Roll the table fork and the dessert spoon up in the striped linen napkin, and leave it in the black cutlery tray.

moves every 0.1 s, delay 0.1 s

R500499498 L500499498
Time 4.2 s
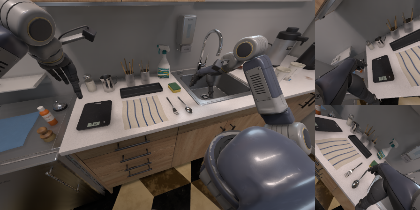C542 R552578365500600500444500583096t515488623i521606624m504606625r487607622l472604602e602580300 L430557337500600500556500417096t515512623i521394624m504394625r487393622l472396602e400539258

B504498495
B513492481
B525484464
B535476450
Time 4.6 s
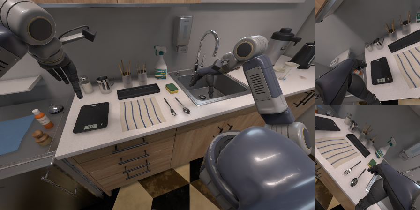C541 R552577366500600500444500583096t515488623i521606624m504606625r487607622l472604602e601580303 L430556338500600501556500417096t515512623i521394624m504394625r487393622l472396602e400539258

B541472441
B543470437
B541472439
B535476448
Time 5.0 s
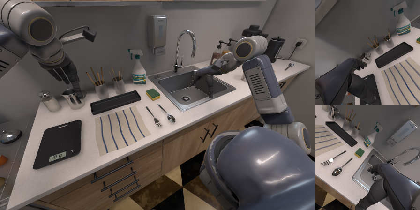C542 R552579365500600499444501583096t515488623i521606624m504606625r487607622l472604602e600580299 L430557337500600499556499417096t515512623i521394624m504394625r487393622l472396602e400539252

L500497493 B526482461
B515490478
hold
hold
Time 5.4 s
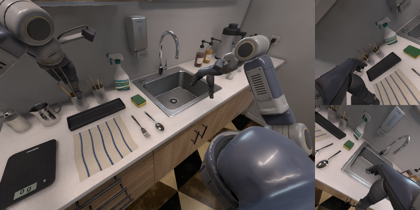C542 R552579364500600499444500583096t515488623i521606624m504606625r487607622l472604602e601580298 L429557336500600499556500417096t515512623i521394624m504394625r487393622l472396602e400538256

hold
hold
hold
hold
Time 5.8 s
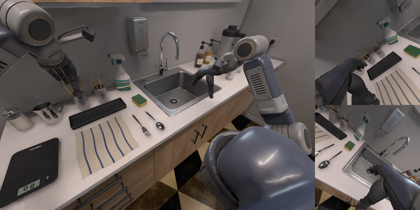C541 R552578365500600500444500583096t515488623i521606624m504606625r487607622l472604602e602580301 L430557337500600500556500417096t515512623i521394624m504394625r487393622l472396602e400539259

hold
hold
hold
hold
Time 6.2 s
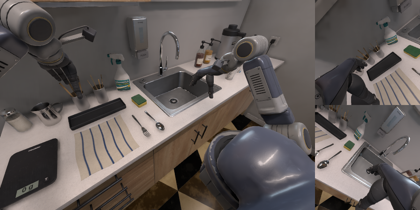C542 R552578365500600500444500583096t515488623i521606624m504606625r487607622l472604602e602580300 L430557337500600500556500417096t515512623i521394624m504394625r487393622l472396602e400539258

R490505497500493500500t500507501i500493501m500492500r500493500l500495503 L495505494500501500500t500493501i500507501m500508500r500508500l500505503
R478512495500486500500t500512501i500488501m500488500r500488500l500491505 L490512488500502500500t500489501i500512501m500512500r500512500l500509505
R466518492500479500500t500512501i500487501m500488500r500488500l500491504 L483519482500503500500t500488501i500513501m500512500r500512500l500509504
R458521490500473500500t500512500i500489500m500488500r500488500l501490504 L478523477500504500500t500488500i500511500m500512500r500512500l501510504
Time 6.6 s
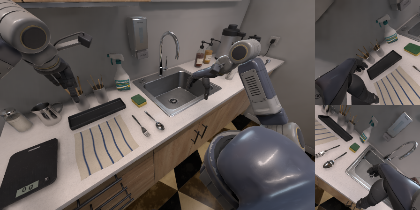C542 R545582364500600499433500574084t515497624i521595626m504597625r488597622l472598606e600582302 L426560334500600500554500416084t515503624i521404626m504403625r488403622l472402606e397541256

R455523490501470500500t500512500i500489500m500488500r500488500l501492503e484514516 L477525474500505500500t500488500i500511500m500512500r500512500l501508503e474520472
R455524490501470500500t500512500i500489500m500488500r500488500l500486502e483512516 L477526473500505500500t500488500i500511500m500512500r500512500l500514502e475521469
R456524489500471501500t500512500i500489500m500488500r500488500l500486501e480513518 L477526474500504500500t500488500i500511500m500512500r500512500l500514501e477523469
R455524489500471501500t500511500i500488500m500488500r500488500e477511520 L477526474500504500500t500489500i500512500m500512500r500512500e481524467
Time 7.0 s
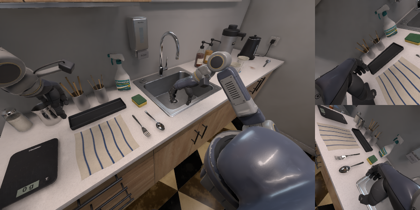C541 R526593360500600500407500537055t515512624i521581626m504582625r488582622l473583610e594589309 L417572323500600500548500412055t515489624i521419626m504418625r488418622l473417610e386550244

R455524490500471500500t500510500i500495500m500495500r500495500l500493499 L477526474500505499500t500490500i500512500m500512500r500512500l500509499e484525466
R455524490500470500500t500502500i500494500m500495500r500495500l500497500 L476526474500505499500t500491500m500511500r500510500l500509500e486526464
R455524490500470500500t500503500m500497500r500497500l500497500 L476526474500505500500t500491500i500506500m500505500r500505500l500504500e490526464
R456524490500471501500i500497499m500498499 L477526474500505500500t500497500i500504500m500503500r500503500l500504500e493525463
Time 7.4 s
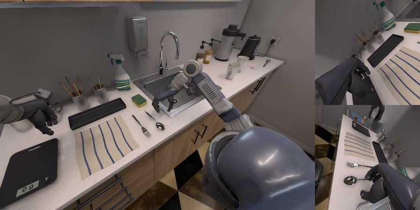C542 R506604356500600500400500491037t515521625i521572626m504573625r488573622l472574609e583592318 L406584312500600500542500409029t515476625i521432626m504433625r488432622l472430609e379561228

R456524490500471501500t501510498i500494499m500497499 L477526474500504500500i500502500
R457523490501471501500t500502500i500499500m500499500 L478525474500504500500t500496499i500503499m500502499
R459522490501473500500t500505499i500498500m500498500 L480523477500504500500t500498500i500500499m500501500
R465519492500477500500t499496501i500503501m500500501 L483519481500503500500
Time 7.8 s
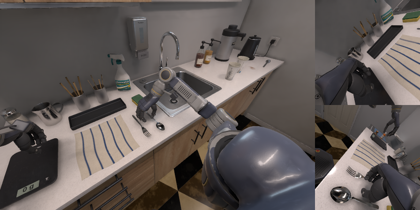C541 R487615352500600500414500449028t515526624i521568625m504570625r488571622l472573609e567594328 L396596301500600500535500406022t515472624i521436625m504435625r488434622l472432609e377573211

R476513494500484501500i500502500 L489513487500502500500i500499500
R488507497501491501500i500502500m500501500 L495507493
R496502499501496500500t500499500 L499502496
R499500499 L500500498
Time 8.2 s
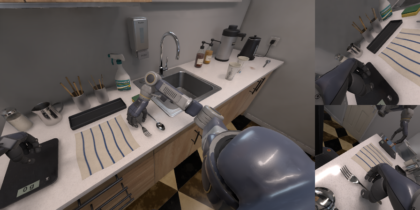C541 R477620350500600500427500431032t515523625i521570625m504570625r488571622l472573609e556593332 L392601296500600501533500406022t515472625i521435625m504435625r488434622l472432609e378579202

L500500499500501500500
Le499496500
Re501498501
hold
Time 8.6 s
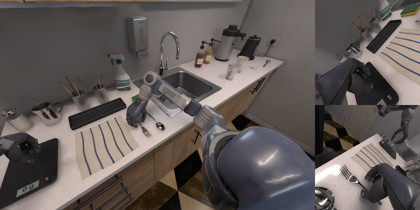C541 R477620350500600500427500431032t515523624i521570625m504570625r488571622l472573609e555593333 L392601296500600500532500405022t515472625i521435625m504435625r488434622l472432609e378578201

hold
L501499499
hold
R501499499 L501498499
hold
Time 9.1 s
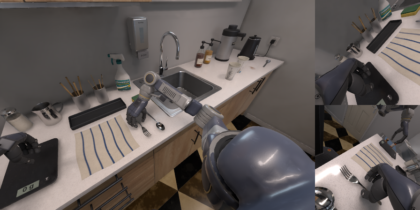C541 R477620350500600500427500431032t515523624i521570625m504570625r488571622l472573609e555592333 L392601296500600500532500405022t515472625i521435625m504435625r488434622l472432609e378578201

hold
hold
R501501499
R501503499
R502504500
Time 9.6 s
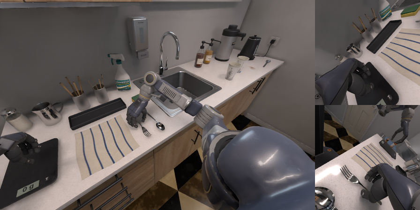C541 R477621350500600500427500431032t515523624i521570625m504570625r488571622l472573609e555593333 L392601296500600500532500405022t515472625i521435625m504435625r488434622l472432609e378578201

R502504500
R501504500
R501504500
R501505499
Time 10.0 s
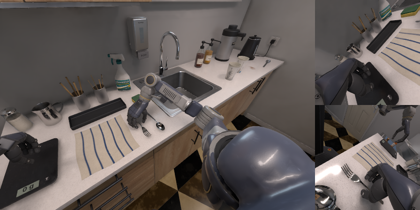C541 R478623350500600500427500431032t515523624i521570625m504570625r488571622l472573609e556594332 L392601296500600500532500405022t515472625i521435625m504435625r488434622l472432609e378578201

R501505499
R501504500
R501499499
hold
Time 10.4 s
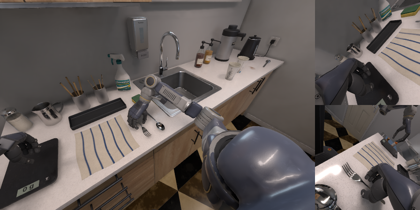C541 R478624350500600500427500431032t515524624i521570625m504570625r488571622l472573609e556595332 L392600296500600500532500405022t515472625i521435625m504435625r488434622l472432609e378578201

hold
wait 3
Rt500501500r500499500
Rt500505500i500495500m500496500r500495500l500495500
Rr500495500
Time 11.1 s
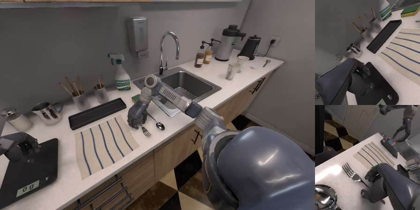C541 R478624350500600500427500431031t515524624i521570625m504570625r488571622l472573609e556595332 L392601296500600500532500405022t515472625i521435625m504435625r488434622l472432609e378578201

Rt500504500i500495500m500496500r500495500l500495500
Rt500504500i500495500m500495500r500495500l500494500
Rt500504500i500495500r500495500
Rt500504500i500495500m500495500r500495500l500494500
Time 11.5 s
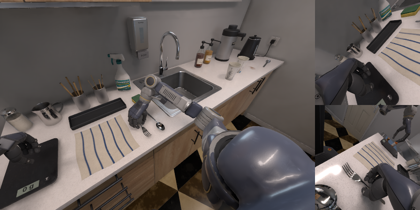C541 R478624350500600500427500431019t515530624i521563625m504564625r488564622l472565609e556595332 L392601296500600500532500405022t515472625i521435625m504435625r488434622l472432609e378578201

Rt500504500i500495500m500495500r500495500l500494500
Rt500504500i500495500m500495500r500495500l500494500
Rt500504500i500495500m500495500r500494500l500494500
Rt500504500i500494500m500495500r500494500l500494500
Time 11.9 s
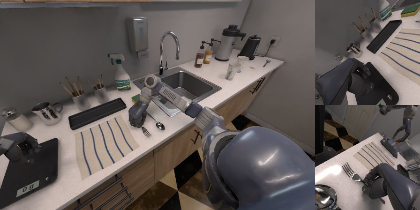C541 R478624350500600500427500431008t515535624i521557626m504558625r488557622l472558610e556594332 L392601296500600500532500405022t515472625i521435625m504435625r488434622l472432609e378578201

R501500500i500497500m500495500r500494500
Rt500499500i500500499m500495500
R501501500t500504499i500495499m500500499r500496500l501497500
Rt501510497i500493498m500500499
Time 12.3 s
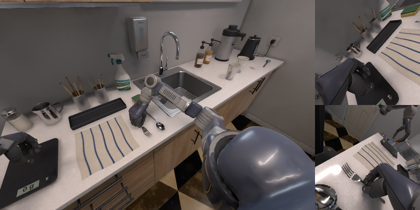C541 R478624350500600500427500431005t515535625i521555626m504553626r488551622l472553610e556594332 L392601296500600500532500405022t515472625i521435625m504435625r488434622l472432609e378578201

R500501499t501515495i499491497m500499498r500498499
Rt501515495m500497499r500497499
hold
Rm500498499
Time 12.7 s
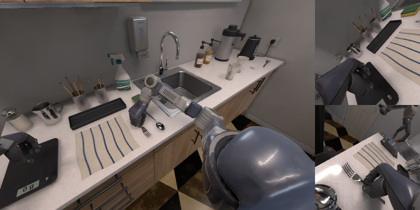C541 R478624350500600500427500431003t515537624i521554626m504554625r487549622l473550610e555595332 L392601296500600500532500405022t515472625i521435625m504435625r488434622l472432609e378578201

hold
hold
R501488499
R500476499
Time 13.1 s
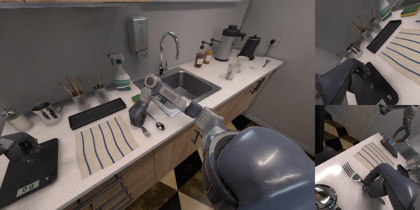C541 R478624350500600500427500431003t516537624i521554626m504554624r487549622l473550610e555595332 L392601296500600500532500405022t515472625i521435625m504435625r488434622l472432609e378578201

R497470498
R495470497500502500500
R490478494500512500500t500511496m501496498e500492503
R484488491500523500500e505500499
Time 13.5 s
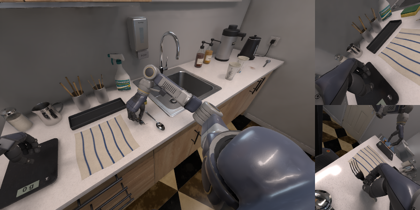C541 R475611349500600500422500437000t516539624i521552625m504555625r487547621l473550610e554589334 L392601296500600500532500405022t515472625i521435625m504435625r488434622l472432609e378578201

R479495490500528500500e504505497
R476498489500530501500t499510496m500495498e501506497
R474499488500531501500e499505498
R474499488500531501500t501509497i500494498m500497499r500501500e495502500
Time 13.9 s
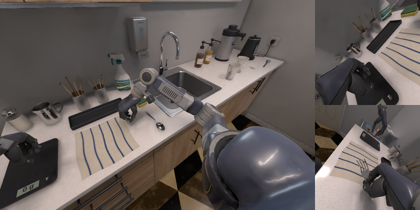C541 R466609345500600500404500472000t515541623i520551625m504553624r487547621l473550610e556591333 L392601296500600500532500405022t515472625i521435625m504435625r488434622l472432609e378578201

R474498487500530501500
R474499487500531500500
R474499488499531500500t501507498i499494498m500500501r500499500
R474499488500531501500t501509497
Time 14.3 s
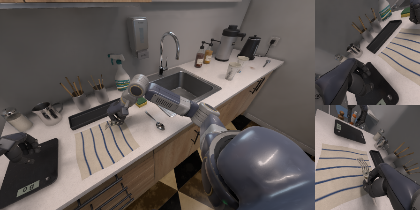C541 R454609340500600500402500518000t515542623i521551625m504552624r487548621l473550610e551591334 L392601296500600500532500405022t515472625i521435625m504435625r488434622l472432609e378578201

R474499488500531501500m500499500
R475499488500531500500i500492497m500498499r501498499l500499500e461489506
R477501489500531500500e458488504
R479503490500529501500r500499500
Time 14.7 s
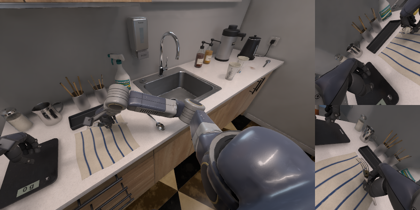C541 R441609335500600500424500565000t516542623i521551625m504552624r488546621l473550610e533586337 L392600296500600500532500405022t515472625i521435625m504435625r488434622l472432609e378578201

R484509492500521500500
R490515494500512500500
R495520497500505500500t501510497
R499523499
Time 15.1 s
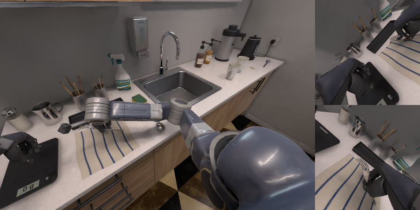C541 R436614332500600500440500580000t516542623i522551625m504552624r487546622l473549610e524586336 L392600296500600500532500405022t515472625i521435625m504435625r488434622l472432609e378578201

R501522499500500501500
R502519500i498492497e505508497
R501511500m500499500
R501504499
